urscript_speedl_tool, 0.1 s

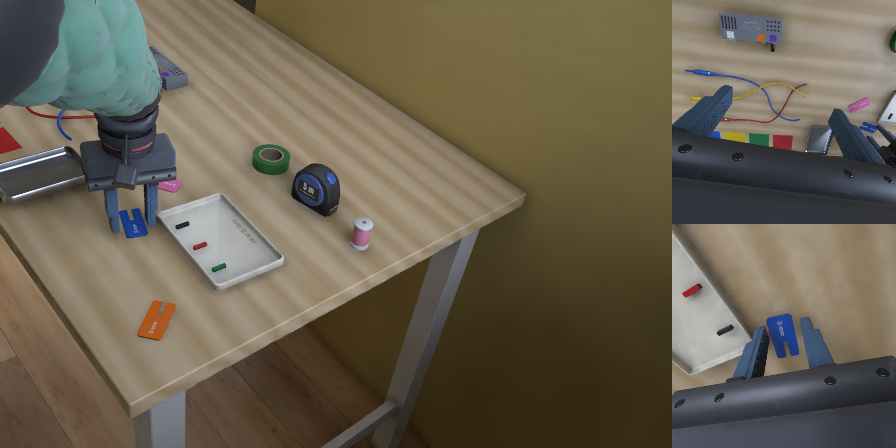R -193 612 714, 0 100 0, -90 0 -43, 37. L -250 391 1082, 0 100 0, 54 0 -84, 110. Camera 635, 9 63 77, 99 -15 0

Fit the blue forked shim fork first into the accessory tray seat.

speedl(in_tool([0.002, -0.021, 0.017, -0.01, 0.00, 0.04]), a=5) # right
rq_move(169) # right
speedl(in_tool([0.000, 0.000, 0.000, 0.00, 0.00, 0.00]), a=5) # left
rq_move(0) # left
